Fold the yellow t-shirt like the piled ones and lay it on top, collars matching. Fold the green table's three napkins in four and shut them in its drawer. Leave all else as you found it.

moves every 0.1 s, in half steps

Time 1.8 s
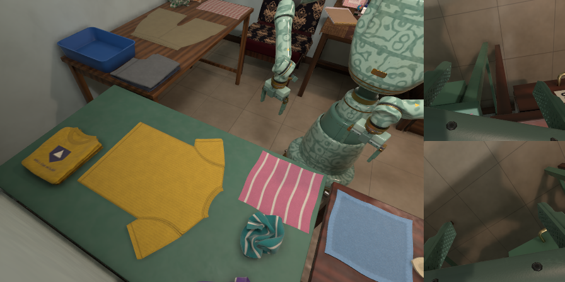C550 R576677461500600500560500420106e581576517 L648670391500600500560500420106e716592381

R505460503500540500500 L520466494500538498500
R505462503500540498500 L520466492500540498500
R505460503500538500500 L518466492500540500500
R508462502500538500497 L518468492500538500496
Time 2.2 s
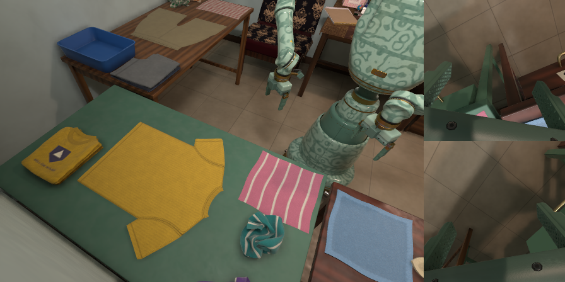C550 R577669462500600500534500406104e580572520 L652663390500600500535500406105e721589378

R508462502500538500500 L520468492500538500500
R508466502500538500500 L520468492500538498500
R508466502500538500500 L520470492500538498500
R508466502500538500496 L520472494500538500496
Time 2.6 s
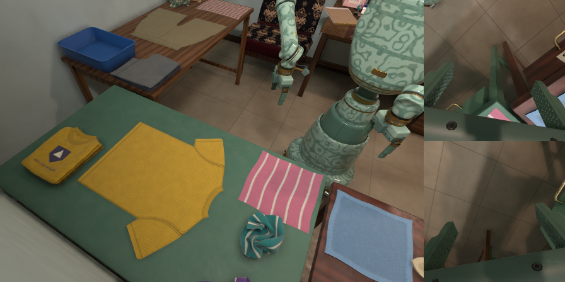C550 R579661462500600500507500400101e579569523 L656657388500600500507500400101e726585375

R506466501500538500500 L518472492500538500500
R506468501500538500500 L518474492500538500500
R507472504500538498500 L518474494500538498500
R507472504500538500497 L520476492500538498497
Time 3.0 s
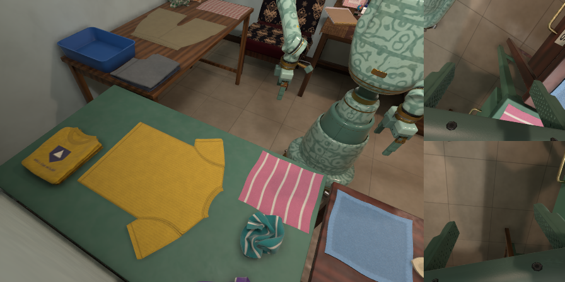C550 R580655463500600500478500402097e579566526 L660651386500600500479500402097e730583373

R508470502500538500500 L520476492500538500500
R508472502500538500500 L520476492500538500500
R508474502500538500500 L520476492500538500500
R505474503500538500496 L518478492500538500496
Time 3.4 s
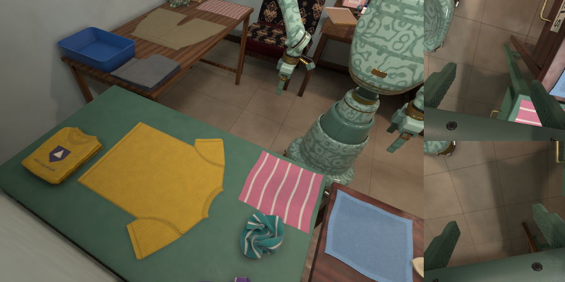C550 R581649463500600500452500412094e579564528 L664646385500600500452500412094e735581372

R506474501498538500500 L520480494500538498500
R508476502500538500500 L520480494500540498500
R508478502500538500500 L518480492500538500500
R507480504500538500496 L520482492500538500497
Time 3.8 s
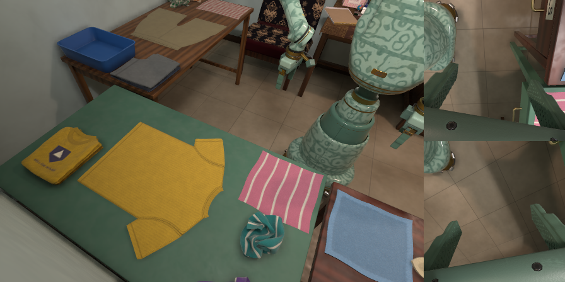C550 R583644463500600500429500429090e579563530 L668642383500600500429500429090e739579371

R505480503500538500500 L520484492500538500500
R506480501500538500500 L520484492500538500500
R508480502500538500500e501490506 L520484492500538500500
R508482502500538500497e501490506 L520484494500538498496
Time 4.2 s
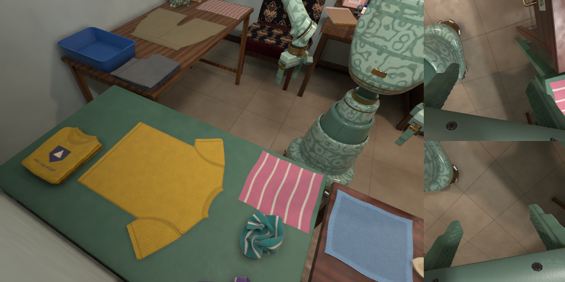C550 R584640464500600500412500452086e579562531 L672639381500600500412500452087e744578370

R508484502500540500500e500492502 L518486494500538498500
R507486504500540500500 L518488492500538500500
R507486504500538500500 L520488492500538500500
R506484501500538500496 L520486492500540500496
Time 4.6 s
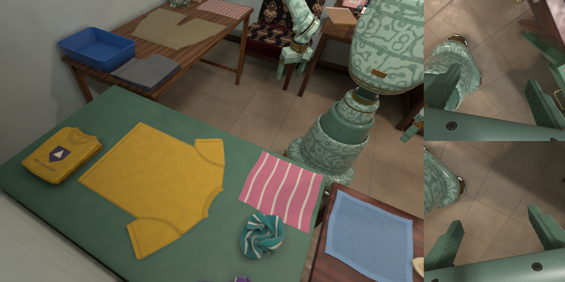C550 R585637464500600500402500479083e579561532 L676636380500600500402500478083e748578370

R508486502500538500500 L520488492500538500500
R508488502500538500500 L518490492500538500500
R508490502498538500500 L520492494500538500500
R508490502498538500496 L520492494500538500497
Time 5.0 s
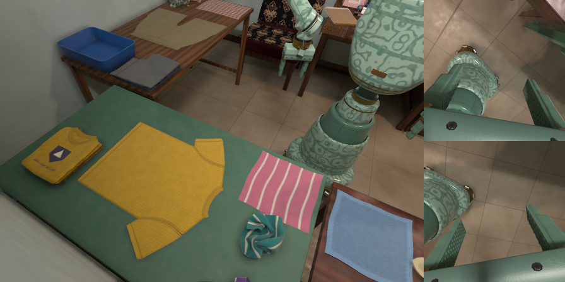C550 R587634464500600500400500507079e579561533 L680634378500600500400500507079e753577370

R507492504500538500500 L520492492500538498500
R508492502500538500500 L520492492500538498500
R506494501500538500500 L518494492500538500500
R507494504500538500497 L520496492500540500496
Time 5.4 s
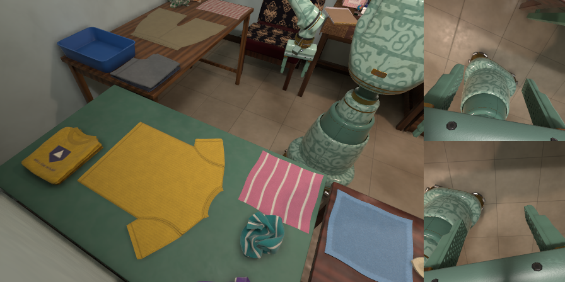C550 R588633465500600500406500535075e579562534 L684633376500600500406500535076e757577371

R507496504500538500500 L520496492500540500500
R508496502500538500500 L520496492500538500500
R508498502500538500500 L520498494500538500500
R506498501500536500500 L518498494500536500500
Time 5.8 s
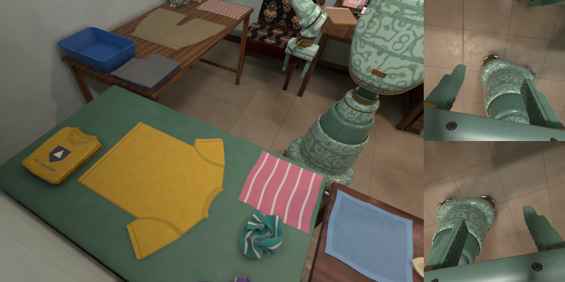C550 R590632465500600500420500560072e579563535 L688632375500600500420500560072e761578372

R504498501500522500500 L511498496500522500500
R502498500500508500497 L504500499500508500497
R500500500500502500497 L500500500500500500497
L500498500500500500497
